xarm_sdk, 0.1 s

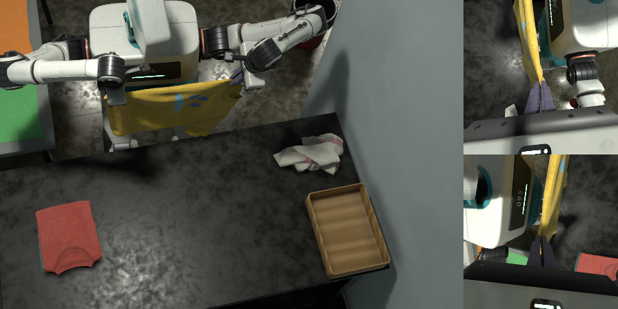R 254 -93 347, -29 -2 -96, 95 5 -29, 4. L 234 256 346, -28 -22 -93, -95 -5 30, 5. Base. Camera 1182 7 1882, -41 12 -90, 13 99 7
right.set_servo_cartesian([253.9, -93.4, 347.4, -162.9, 0.2, 93.4])
right.set_gripper_position(26)
left.set_servo_cartesian([234.1, 255.9, 346.4, 162.4, -11.4, -83.4])
left.set_gripper_position(31)
base.move(0.0, 0.0, 0.0)

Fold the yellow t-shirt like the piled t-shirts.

right.set_servo_cartesian([245.5, -93.9, 344.9, -160.2, 0.3, 94.1])
right.set_gripper_position(41)
left.set_servo_cartesian([221.0, 255.6, 343.8, 159.5, -11.3, -82.0])
left.set_gripper_position(42)
base.move(-0.1, 0.0, 0.0)
